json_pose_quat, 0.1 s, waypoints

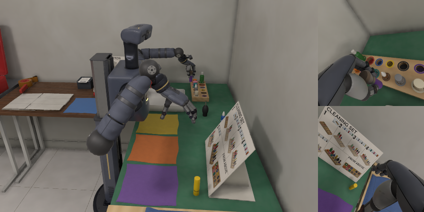R 299 -419 356, 0 0 -100, 100 0 0, 96, tips 15 -12 123, 21 106 124, 4 106 125, -13 107 122, -28 104 102. L 390 600 158, 7 -8 -99, -72 -70 0, 16, tips 15 -31 124, 24 -61 126, 6 -62 126, -10 -43 56, -22 -42 51. Base. Camera 299 -1293 842, -7 89 -45, 100 8 -1
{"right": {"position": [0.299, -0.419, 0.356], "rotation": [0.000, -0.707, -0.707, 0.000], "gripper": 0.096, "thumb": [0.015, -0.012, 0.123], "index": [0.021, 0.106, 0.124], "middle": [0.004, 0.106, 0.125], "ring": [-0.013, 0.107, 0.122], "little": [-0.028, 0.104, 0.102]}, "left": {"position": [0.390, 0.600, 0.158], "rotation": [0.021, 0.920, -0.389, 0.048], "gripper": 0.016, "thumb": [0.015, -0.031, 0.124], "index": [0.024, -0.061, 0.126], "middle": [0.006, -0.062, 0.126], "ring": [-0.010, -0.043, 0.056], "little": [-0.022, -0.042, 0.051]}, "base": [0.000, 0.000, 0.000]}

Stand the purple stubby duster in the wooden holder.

{"left": {"position": [0.444, 0.550, 0.158], "rotation": [0.017, 0.922, -0.383, 0.047], "gripper": 0.001, "thumb": [0.016, -0.043, 0.121], "index": [0.023, -0.055, 0.124], "middle": [0.006, -0.057, 0.124]}}
